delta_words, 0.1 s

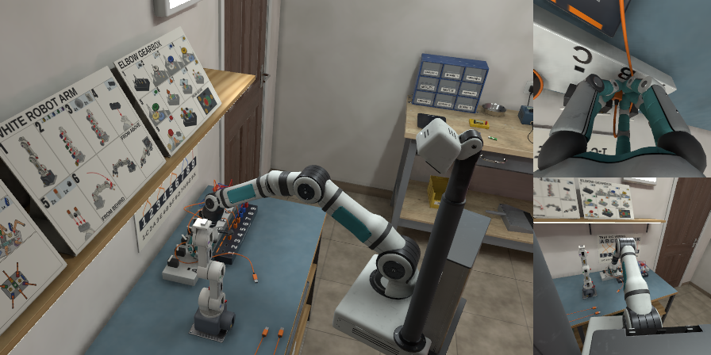R -211 1221 1372, -30 95 -7, -59 -24 -77, 12, tips 0 -13 145, 10 -3 144, 7 10 144, -6 15 146, -16 -10 146. Base. Camera 1289, 3 53 85, 100 -5 0

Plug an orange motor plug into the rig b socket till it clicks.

R right 1 down 2 away 1 tipnear 2 ccw 3 tipright 6 close 12t500501499i498501499m499498498r500492497l506507497 B500500500
